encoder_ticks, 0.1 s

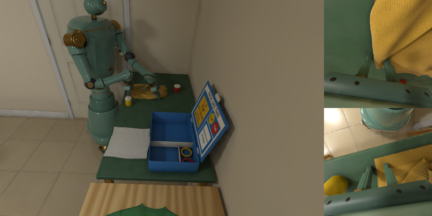R joints 16 6 -38 101 145 133 -26, 351 -67 774, -3 4 -100, -32 95 5, 30. L joints 49 -21 -20 34 135 79 30, 599 27 781, 38 18 -91, -32 95 5, 33. Torso joints 358. Base. Camera 1024 -1180 1597, -25 77 -59, 94 34 5
2233,2113,1612,3195,3700,3561,1747,30,2605,1814,1823,2436,3589,2951,2387,33,358,0,0,2048

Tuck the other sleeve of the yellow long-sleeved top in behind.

2229,2111,1614,3191,3700,3553,1748,30,2617,1812,1829,2407,3594,2931,2399,33,358,0,0,2048
